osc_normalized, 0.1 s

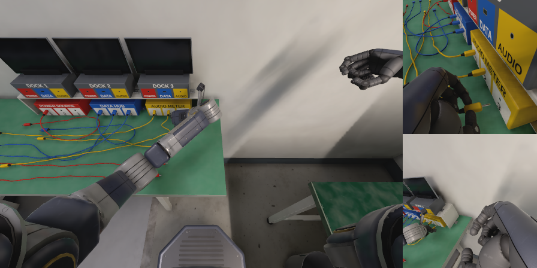R 480 -384 1142, -16 81 -56, 98 20 0, 11, tips 17 29 107, 18 66 108, 6 43 74, -10 40 66, -22 39 60. L 611 88 832, 50 2 -87, 3 -100 -1, 2, tips 17 -35 106, 18 -57 108, 7 -45 62, -10 -43 56, -22 -41 51. Base. Head 0 54. Camera 107 -2 1411, 59 0 -81, 0 -100 0

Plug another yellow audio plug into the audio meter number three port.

[0.000, 0.000, 0.000, 0.000, 0.000, 0.000, 0.76, 0.000, 0.000, 0.000, 0.000, 0.000, 0.000, 0.000, 0.000, 0.000, 0.000, 0.000, 0.000, 0.000, 0.000, 0.000, 0.002, -0.001, 0.003, 0.001, -0.001, 0.007, 0.99, 0.000, 0.000, 0.000, 0.000, 0.000, 0.000, 0.000, 0.000, 0.000, 0.000, 0.000, 0.000, 0.000, 0.000, 0.000, 0.000, 0.000, 0.000, 0.000, 0.000]
